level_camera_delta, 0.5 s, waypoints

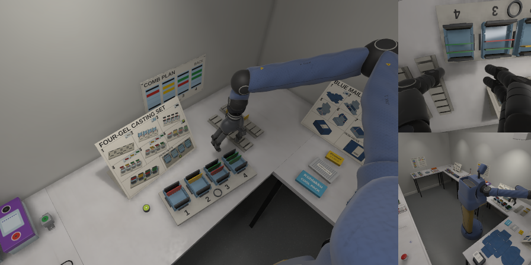R 179 879 678, -1 100 -2, -90 -2 -44, 88, tips 0 -56 176, 15 54 178, -15 55 178. Base. Camera 1001, 4 77 64, 100 -5 0

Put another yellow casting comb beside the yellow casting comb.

R582500666501493498501t500500500i500500500m500500500 B500500500
